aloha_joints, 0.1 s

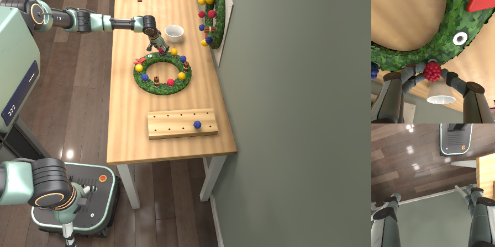R joints -14 144 126 -50 49 118, 397 -330 342, 0 0 -100, 0 100 0, 126, tips 0 -75 146, 12 74 147, -12 74 147. L joints 6 52 70 33 -67 -39, 461 687 69, 19 37 -91, -88 47 1, 28, tips 0 23 144, 12 -22 146, -12 -23 146. Torso joints 798. Base. Camera 641 -488 1048, 0 57 -82, 99 8 6
[0.108, 0.912, 1.220, 0.574, -1.176, -0.681, 0.22, 0.000, 0.023, 0.144, 0.012, -0.022, 0.146, -0.012, -0.023, 0.146, -0.248, 2.508, 2.201, -0.866, 0.851, 2.051, 1.00, 0.000, -0.075, 0.146, 0.012, 0.074, 0.147, -0.012, 0.074, 0.147, 0.798, 0.000, 0.000, 0.000]

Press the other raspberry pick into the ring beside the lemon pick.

[0.115, 0.904, 1.210, 0.566, -1.173, -0.687, 0.12, 0.000, 0.024, 0.144, 0.012, -0.021, 0.146, -0.012, -0.022, 0.146, -0.250, 2.509, 2.201, -0.866, 0.849, 2.051, 1.00, 0.000, -0.075, 0.146, 0.012, 0.074, 0.147, -0.012, 0.074, 0.147, 0.798, 0.000, 0.000, 0.001]
